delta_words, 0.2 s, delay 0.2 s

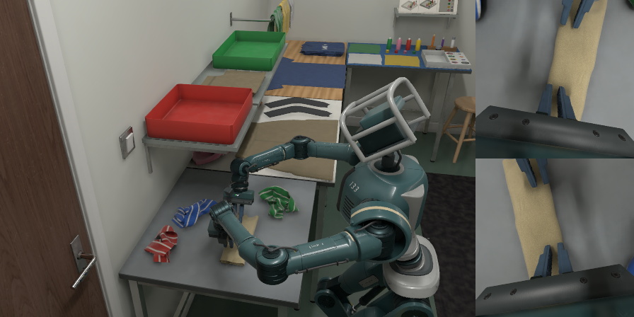R -28 1059 1328, -8 94 -34, -97 0 23, 12. L -60 1060 1195, 8 94 33, 97 0 -23, 12. Base. Camera 1095, -1 51 86, 100 3 0

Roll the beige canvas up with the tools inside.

R down 2 tipaway 0 L right 0 tipaway 0 B500500500
